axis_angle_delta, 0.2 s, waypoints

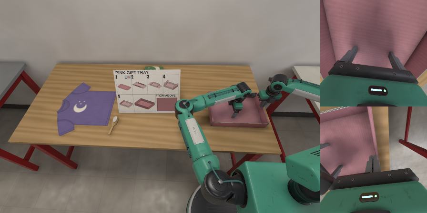R 597 -150 882, -1 -2 -100, -1 -100 2, 1. L 600 19 815, 0 -1 -100, -100 0 0, 96. Base. Camera -63 437 1777, 58 6 -81, 5 -100 -4

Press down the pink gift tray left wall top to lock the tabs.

right position: 0.1 -1.9 -1.8; rotation: -0.19 0.91 -0.37 0.2; gripper: 3.7
left position: 0.0 0.0 -1.4; rotation: 0.98 0.15 0.08 0.9; gripper: 9.6
base: 0.0 0.0 0.0
